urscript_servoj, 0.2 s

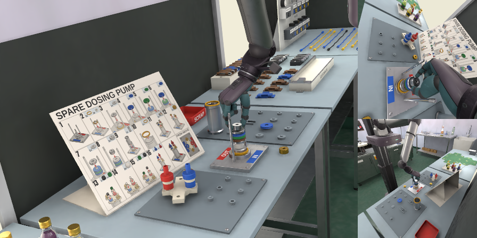R joints -18 87 -35 97 -55 -66 25, 487 5 913, 3 -1 -100, 59 80 1, 16, tips 12 25 124, 15 67 125, 7 45 63, -10 42 56, -22 41 51. Torso joints 975. Base. Camera -12 1119 1369, 50 -80 -32, -86 -49 -13
servoj([-0.3107, 1.5251, -0.6114, 1.6983, -0.9540, -1.1453, 0.4371])
rq_move(211)
set_thumb([0.012, 0.025, 0.124])
set_index([0.015, 0.067, 0.125])
set_middle([0.007, 0.045, 0.063])
set_ring([-0.010, 0.042, 0.056])
set_little([-0.022, 0.041, 0.051])
set_torso([0.975])
set_base([0.000, 0.000, 0.0000])

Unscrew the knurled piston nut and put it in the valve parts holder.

servoj([-0.4455, 1.4803, -0.4925, 1.8676, -0.3616, -0.9111, 0.4042])
rq_move(204)
set_thumb([0.012, 0.023, 0.124])
set_index([0.015, 0.068, 0.125])
set_ring([-0.011, 0.043, 0.056])
set_little([-0.021, 0.041, 0.051])
set_torso([0.976])
set_base([0.000, 0.000, -0.0001])
